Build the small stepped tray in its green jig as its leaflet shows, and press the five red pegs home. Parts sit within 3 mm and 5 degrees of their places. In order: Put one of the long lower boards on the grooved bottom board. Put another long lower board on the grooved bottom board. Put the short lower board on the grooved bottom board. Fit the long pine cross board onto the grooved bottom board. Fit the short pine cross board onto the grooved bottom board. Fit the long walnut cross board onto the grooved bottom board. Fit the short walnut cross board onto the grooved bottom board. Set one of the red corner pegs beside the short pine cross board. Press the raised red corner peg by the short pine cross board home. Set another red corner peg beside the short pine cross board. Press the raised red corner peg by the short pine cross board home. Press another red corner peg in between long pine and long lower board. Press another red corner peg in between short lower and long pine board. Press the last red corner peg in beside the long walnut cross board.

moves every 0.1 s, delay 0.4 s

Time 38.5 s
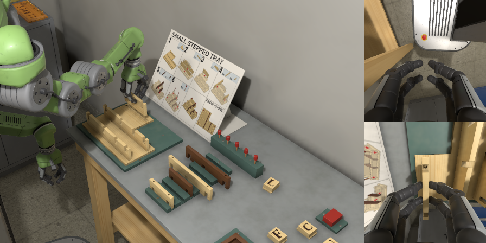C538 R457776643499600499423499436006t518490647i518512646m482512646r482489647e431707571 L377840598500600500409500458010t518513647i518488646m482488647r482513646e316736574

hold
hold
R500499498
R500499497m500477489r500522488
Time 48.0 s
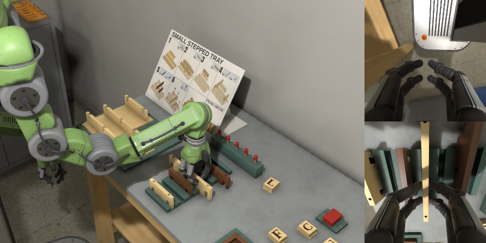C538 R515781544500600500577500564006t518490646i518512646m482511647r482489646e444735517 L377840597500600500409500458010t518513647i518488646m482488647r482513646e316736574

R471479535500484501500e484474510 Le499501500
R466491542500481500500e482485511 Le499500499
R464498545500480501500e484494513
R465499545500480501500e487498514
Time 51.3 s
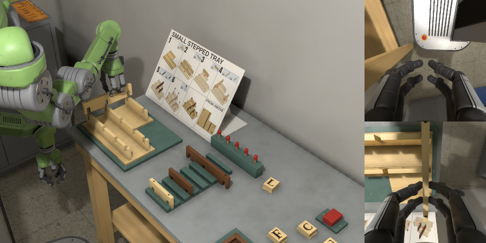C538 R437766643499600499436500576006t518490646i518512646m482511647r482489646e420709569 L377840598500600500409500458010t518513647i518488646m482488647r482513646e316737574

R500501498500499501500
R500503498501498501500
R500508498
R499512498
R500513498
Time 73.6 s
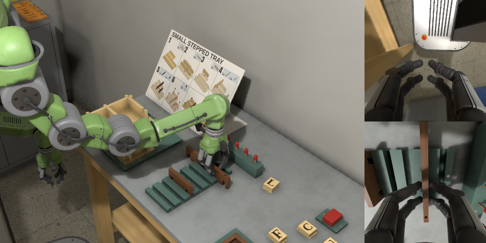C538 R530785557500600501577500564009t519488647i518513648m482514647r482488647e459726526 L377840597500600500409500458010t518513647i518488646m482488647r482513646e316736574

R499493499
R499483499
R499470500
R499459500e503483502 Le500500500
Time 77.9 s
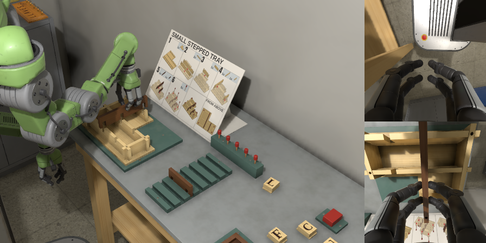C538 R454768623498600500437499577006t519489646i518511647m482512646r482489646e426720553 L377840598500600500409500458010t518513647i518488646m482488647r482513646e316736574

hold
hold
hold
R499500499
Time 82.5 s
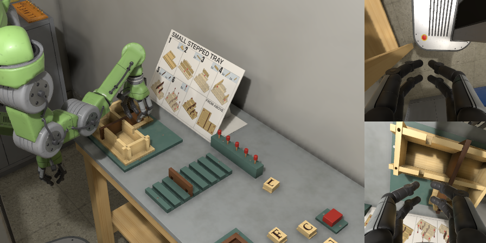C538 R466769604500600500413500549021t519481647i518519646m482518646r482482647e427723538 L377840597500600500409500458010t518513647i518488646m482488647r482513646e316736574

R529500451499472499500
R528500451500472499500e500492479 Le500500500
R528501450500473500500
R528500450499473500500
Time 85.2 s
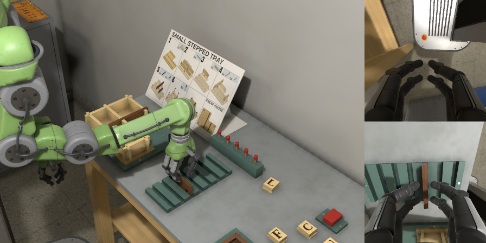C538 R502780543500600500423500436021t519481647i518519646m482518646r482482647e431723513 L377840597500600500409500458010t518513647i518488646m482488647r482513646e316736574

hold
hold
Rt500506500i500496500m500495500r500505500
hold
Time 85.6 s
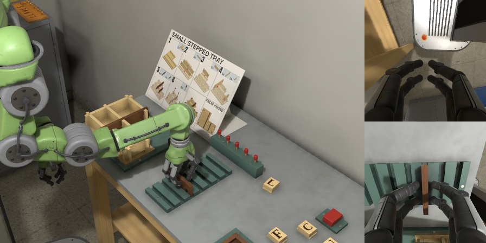C538 R502784543500600500423500436021t519481647i518519646m482518646r482482647e431725513 L377840597500600500409500458010t518513647i518488646m482488647r482513646e316736574

Rt500506500i500496500m500495500r500505500
Rt500506500i500496500m500495500r500506500
Rt500506500i500496500m500495500r500506500
Rt500501499i500499500m500500499r500501499
Rt500507497i500491497m500490496r500509496
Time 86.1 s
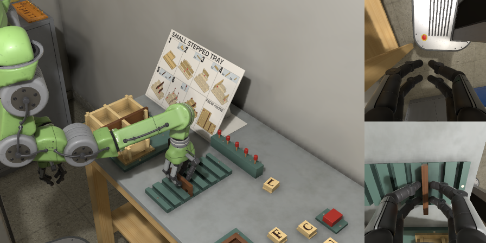C538 R502784543501600500423501436013t519487647i518516646m482514647r482486647e431725513 L377840597500600500409500458010t518513647i518488646m482488647r482513646e316736574

R499501499t500512493i500483492m500481491r500517491
Rt500517491i500477488m500475488r500523488
Rt500516492i500478489
R500494500r500522489
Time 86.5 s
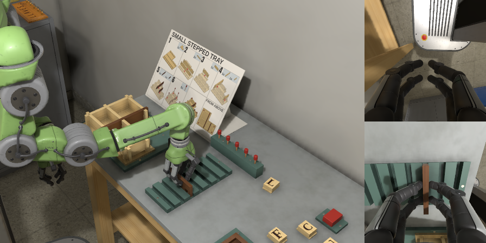C538 R502784543501600500423501436010t519489647i518514647m482514647r482488647e431725513 L377840597500600500409500458010t518513647i518488646m482488647r482513646e316736574

R500483500m500477489
R500471500
R499462500
R494458505500504501500
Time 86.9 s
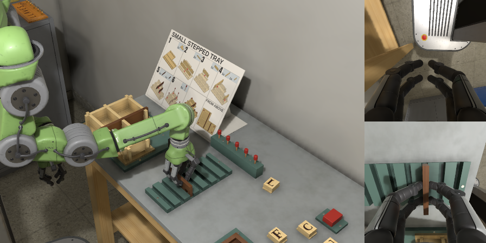C538 R502785543501600500423501436006t519490646i518513646m482512646r482490646e431725513 L377840597500600500409500458010t518513647i518488646m482488647r482513646e316736574

R486459513500512501500e498487504
R477470523499520500500e493495506
R469485532499528500500e489504507 Le499500500
R464496537500532501500e487507508
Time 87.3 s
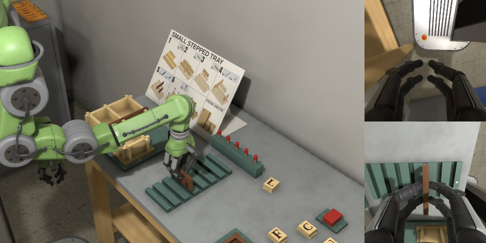C538 R502772543501600500423501436006t519490646i518513646m482512646r482490646e431719514 L377840597500600500409500458010t518513647i518488646m482488647r482513646e316736574

R462500539500533501500e487507507 Le500500500
R462501538500533501500
R463501538501533501500
R463500538501534501500e492504509
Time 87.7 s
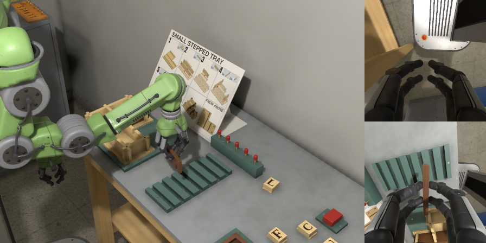C538 R492762553501600500407501463006t519490646i518513646m482512646r482490646e427719516 L377840597500600500409500458010t518513647i518488646m482488647r482513646e316737574

R463500538501533501500e492499510
R463500538500533500500e493498512
R463501537500533500500e494499514
R465500536501531500500e495499513
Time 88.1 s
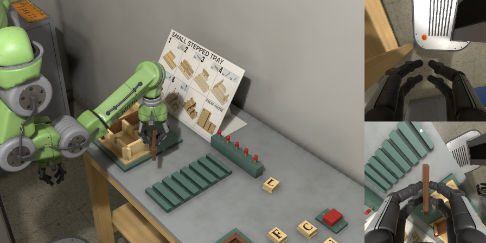C538 R477762569501600499401501510006t519490646i518513646m482512646r482490646e422722520 L377840597500600500409500458010t518513647i518488646m482488647r482513646e316737574

R468502532501528501500
R475505525501522501500
R484511516501515501500e497506507
R492512508501508500500
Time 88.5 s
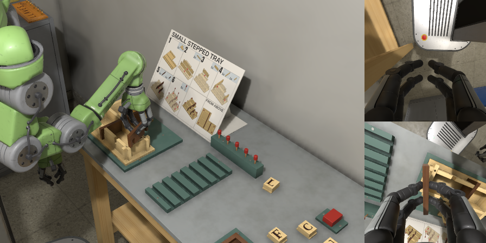C538 R462762585501600498416502554006t519490646i518513646m482512646r482490646e420721525 L377840597500600500409500458010t518513647i518488646m482488647r482513646e316736574

R497507502501503500500
hold
hold
hold
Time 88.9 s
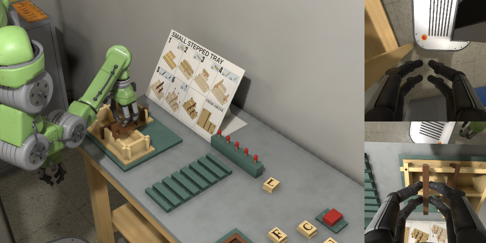C538 R452766594500600498435501576006t519490646i518513646m482512646r482490646e419723529 L377840598500600500409500458010t518513647i518488646m482488647r482513646e316736574

R501501499501499501500
R502504498502498501500
R502509498
R500514499
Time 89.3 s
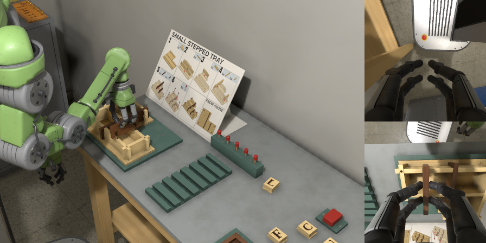C538 R452767595500600499436501576006t519490646i518513646m482512646r482490646e418724529 L377840597500600500409500458010t518513647i518488646m482488647r482513646e316736574

R500514500
R500511500
R500505499500500500500
hold
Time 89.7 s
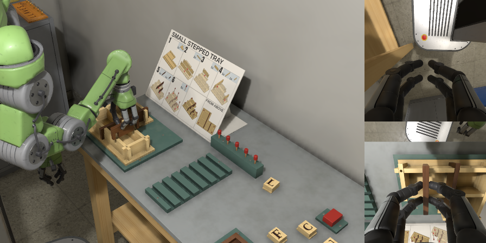C538 R453769594499600501434499575006t519490646i518513646m482512646r482490646e418726528 L377840597500600500409500458010t518513647i518488646m482488647r482513646e316736574

R499500499
hold
Rt500515493i500478489m500477488r500521490
R500500499
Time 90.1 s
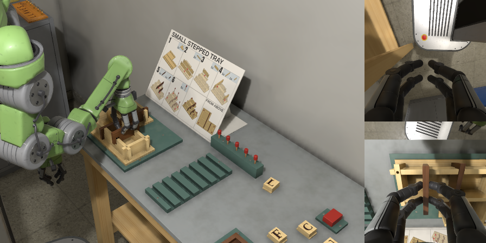C538 R453773595499600501434499575006t519490646i518513646m482512646r482490646e418728528 L377840598500600500409500458010t518513647i518488646m482488647r482513646e316736574

R500501499
R500503499
R500504500
R500505500
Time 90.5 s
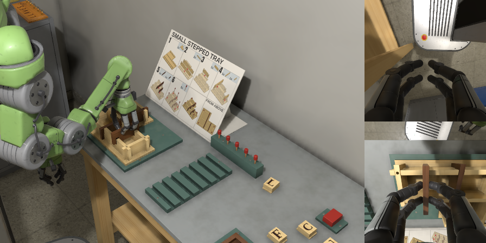C538 R452773595499600501434499575006t519490646i518513646m482512646r482489646e418728528 L377840597500600500409500458010t518513647i518488646m482488647r482513646e316736574

R499505499
R499505499
R500504499
R500504499
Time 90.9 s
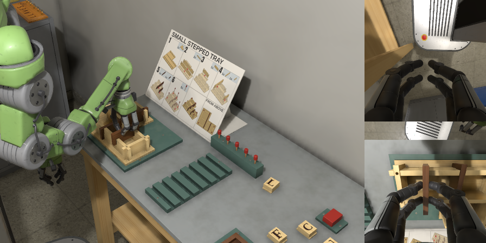C538 R453775595499600501434499575006t519490646i518513646m482512646r482489646e418729528 L377840597500600500409500458010t518513647i518488646m482488647r482513646e316736574

R500505499
R500505500
R500505500
R500505499
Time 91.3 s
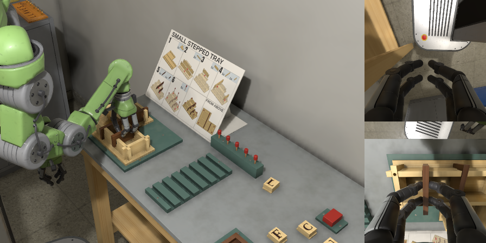C538 R452777595499600501434499575006t519490646i518513646m482512646r482489646e418730527 L377840598500600500409500458010t518513647i518488646m482488647r482513646e316736574

R500505499
R500504499
R499504500
hold
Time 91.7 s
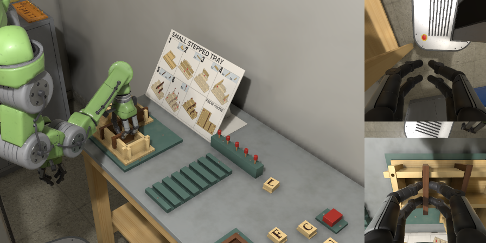C538 R452779595499600501434499575006t519490646i518513646m482512646r482489646e418731527 L377840598500600500409500458010t518513647i518488646m482488647r482513646e316736574

hold
hold
R500502499t500508497i500488495m500488495r500511496
Rt500499500i500499500m500499500r500501500
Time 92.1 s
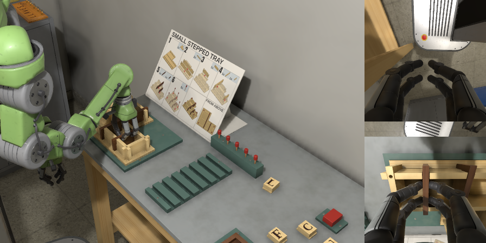C538 R452781595499600501434499575006t519490646i518512646m482511646r482489646e418731527 L377840597500600500409500458010t518513647i518488646m482488647r482513646e316736574

Ri500501500m500501500r500499500
Rt500499500i500502500m500501500r500499500
Rt500499500i500502500m500502500r500499500
Rt500498500i500502500m500502500r500498500
Rt500493500i500505500m500506500r500494500
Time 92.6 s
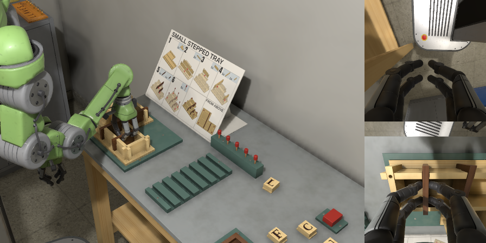C538 R452781595499600501434499575009t519489647i518513646m482512646r482488647e418732527 L377840597500600500409500458010t518513647i518488646m482488647r482513646e316736574

Rm500505500
Ri500502500m500503500
hold
R500494500
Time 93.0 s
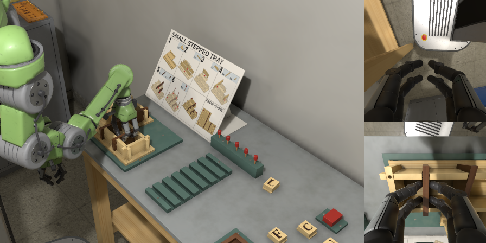C538 R452781595499600501434499575013t519487647i518516646m482515646r482486647e418732527 L377840598500600500409500458010t518513647i518488646m482488647r482513646e316736574

R500484500
R501472499
R503464497500501500500
R513466491501504499500
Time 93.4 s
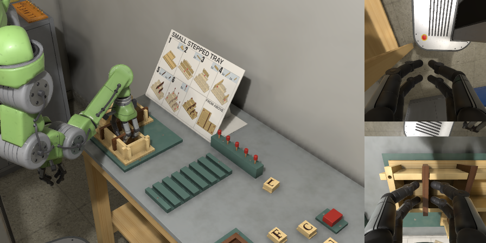C538 R452781594499600501434499575022t519481647i518519646m482519646r482481647e418731527 L377840597500600500409500458010t518513647i518488646m482488647r482513646e316736574

R529475482502509497500
R541487475503512495500
R546495472503513494500
R546499472503513494500
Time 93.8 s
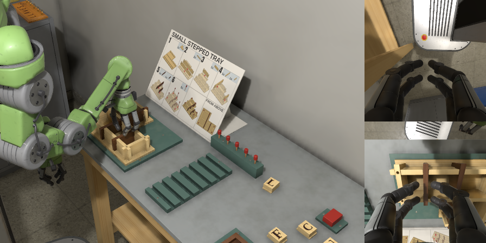C538 R453771594499600501435499576022t519481647i518519646m482519646r482481647e418727528 L377840598500600500409500458010t518513647i518488646m482488647r482513646e316736574

R546500472503514494500
R546500472503514493500e508505492
R546500472502514493500e508503493
R545500473502513492500
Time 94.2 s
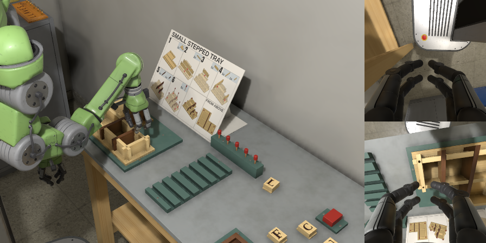C538 R468764586506600505446499584022t519481647i518519646m482519646r482481647e421726524 L377840597500600500409500458010t518513647i518488646m482488647r482513646e316736574

R546500473501513492500
R546500473501513493500
R546500473501514493500
R546500473501514492500
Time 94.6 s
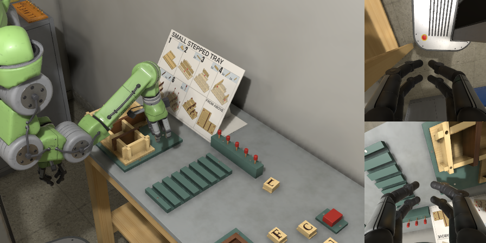C538 R490764573516598507466499594022t519481647i518519646m482519646r482481647e426729520 L377840597500600500409500458010t518513647i518488646m482488647r482513646e316736574

R546499473501514492500
R546499473500513492500
R545500474500513492500
R545500474499513492500
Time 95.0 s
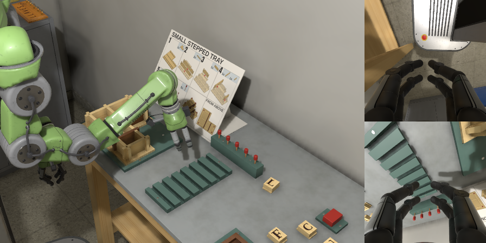C538 R509765562527596505485499599022t519481647i518519646m482519646r482481647e432730519 L377840597500600500409500458010t518513647i518488646m482488647r482513646e316736574

R545499474499514492500
R543499476499513492500
R539499478499511493500
R531499482499509494500
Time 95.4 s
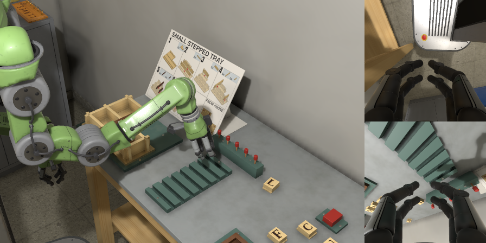C538 R526765552535594500501500600022t519481647i518519646m482519646r482481647e439730519 L377840597500600500409500458010t518513647i518488646m482488647r482513646e316736574

R524499486499507495500
R515500492499505497500
R507499496
hold
